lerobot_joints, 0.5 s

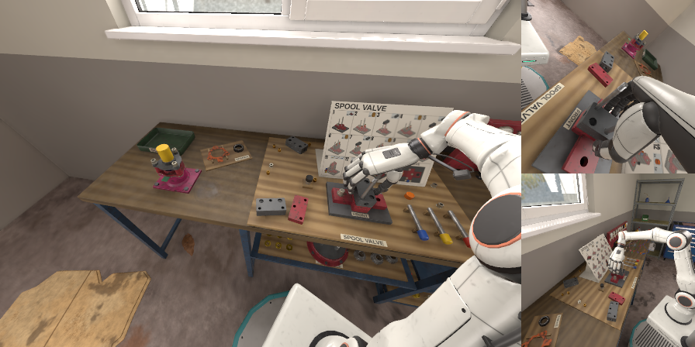R joints -1 21 87 -2 110 -158, 549 120 99, 2 1 -100, -46 89 0, 68, tips 21 21 177, 30 110 178, 6 111 178, -18 112 173, -39 114 155. Torso joints 390. Base. Camera 7 203 607, 56 40 -73, 58 -82 0
{"j1.pos": -0.7, "j2.pos": 20.5, "j3.pos": 87.1, "j4.pos": -2.1, "j5.pos": 109.5, "j6.pos": -157.6, "grip.pos": 50, "thumb_x.pos": 21.4, "thumb_y.pos": 21.3, "thumb_z.pos": 176.7, "index_x.pos": 29.9, "index_y.pos": 110.4, "index_z.pos": 178.1, "middle_x.pos": 5.7, "middle_y.pos": 110.9, "middle_z.pos": 177.7, "ring_x.pos": -18.0, "ring_y.pos": 111.7, "ring_z.pos": 173.1, "little_x.pos": -39.4, "little_y.pos": 114.4, "little_z.pos": 155.4, "t1.pos": 390.2, "forward.pos": 0.0, "left.pos": 0.0, "turn_left.pos": 0.0}

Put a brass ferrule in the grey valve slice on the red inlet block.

{"j1.pos": -1.5, "j2.pos": 21.7, "j3.pos": 79.0, "j4.pos": -5.8, "j5.pos": 117.5, "j6.pos": -157.3, "grip.pos": 49, "thumb_x.pos": 21.5, "thumb_y.pos": 21.7, "thumb_z.pos": 176.7, "index_x.pos": 29.9, "index_y.pos": 110.3, "index_z.pos": 178.1, "middle_x.pos": 5.7, "middle_y.pos": 111.0, "middle_z.pos": 177.7, "ring_x.pos": -18.0, "ring_y.pos": 112.0, "ring_z.pos": 173.1, "little_x.pos": -39.3, "little_y.pos": 114.7, "little_z.pos": 155.3, "t1.pos": 390.2, "forward.pos": 0.0, "left.pos": -0.2, "turn_left.pos": 0.0}
